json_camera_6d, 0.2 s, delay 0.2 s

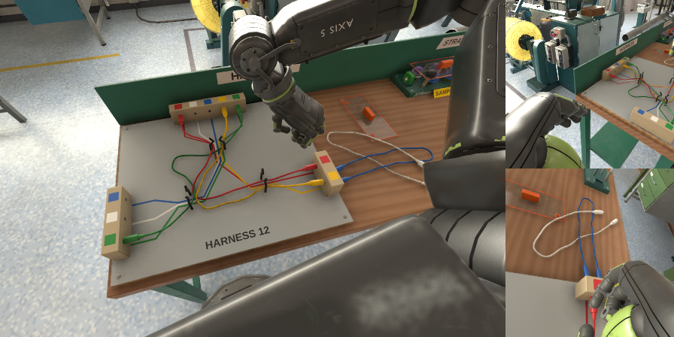R 89 -71 497, -8 45 89, 98 19 -1, 10, tips 18 29 106, 17 65 108, 6 43 74, -10 40 66, -22 40 59. L -564 44 243, 60 53 60, -29 84 -46, 96, tips 15 12 123, 21 -106 124, 4 -106 125, -13 -107 122, -28 -104 102. Base. Head -23 57. Camera 486, 0 -55 -84
{"right": {"position": [0.089, -0.071, 0.497], "rotation": [0.176, -0.870, 0.460, 0.981, 0.194, -0.009], "gripper": 0.010, "thumb": [0.018, 0.029, 0.106], "index": [0.017, 0.065, 0.108], "middle": [0.006, 0.043, 0.074], "ring": [-0.010, 0.040, 0.066], "little": [-0.022, 0.040, 0.059]}, "left": {"position": [-0.564, 0.044, 0.243], "rotation": [0.749, -0.098, -0.655, -0.290, 0.841, -0.457], "gripper": 0.096, "thumb": [0.015, 0.012, 0.123], "index": [0.021, -0.106, 0.124], "middle": [0.004, -0.106, 0.125], "ring": [-0.013, -0.107, 0.122], "little": [-0.028, -0.104, 0.102]}, "base": [0.000, 0.000, 0.000], "head": [-0.398, 0.989]}

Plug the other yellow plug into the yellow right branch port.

{"right": {"position": [0.094, -0.056, 0.496], "rotation": [0.381, -0.821, 0.425, 0.922, 0.374, -0.104], "gripper": 0.010, "thumb": [0.018, 0.029, 0.106], "index": [0.017, 0.065, 0.108], "middle": [0.006, 0.044, 0.074], "ring": [-0.010, 0.040, 0.066], "little": [-0.021, 0.040, 0.059]}, "left": {"position": [-0.564, 0.044, 0.244], "rotation": [0.749, -0.098, -0.655, -0.290, 0.840, -0.458], "gripper": 0.096, "thumb": [0.015, 0.012, 0.123], "index": [0.021, -0.106, 0.124], "middle": [0.004, -0.106, 0.125], "ring": [-0.013, -0.107, 0.122], "little": [-0.028, -0.104, 0.102]}, "base": [0.000, 0.000, 0.000], "head": [-0.397, 0.988]}
